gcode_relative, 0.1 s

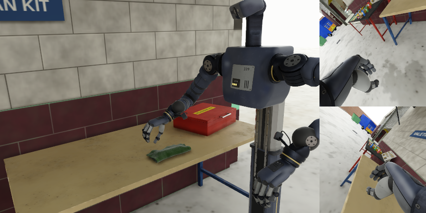R 469 -259 203, 37 -4 -93, 92 -9 38, 27, tips 14 26 124, 21 68 125, 4 68 125, -13 69 121, -28 71 110. L 430 372 196, 0 1 -100, -92 39 1, 24, tips 15 -27 124, 21 -66 125, 4 -66 125, -12 -67 121, -28 -69 109. Base. Camera 1082 795 697, -52 -82 -25, -84 55 -4

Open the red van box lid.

T2 G91 G1 X0.0 Y0.0 Z0.0 A0.0 B0.0 C0.0 S24.4
M100 (base) 0.1 0.0 -1.1
